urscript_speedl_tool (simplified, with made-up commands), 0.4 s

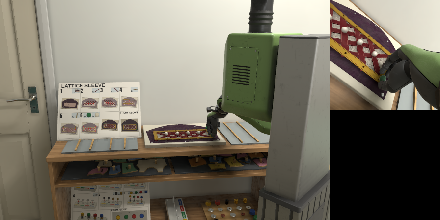R 231 501 1351, 0 100 4, -22 -4 97, 17, tips 15 31 125, 24 62 126, 6 63 125, -10 40 66. Base. Camera 548, 0 27 96, 100 0 0

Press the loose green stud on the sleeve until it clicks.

speedl(in_tool([0.000, -0.002, -0.026, 0.00, 0.00, 0.03]), a=5)
rq_move(213)
set_thumb([0.000, 0.000, 0.000])
set_index([0.000, 0.000, 0.000])
set_middle([0.000, 0.000, 0.000])
set_ring([0.000, 0.000, 0.000])
set_base([0.000, 0.000, 0.000])
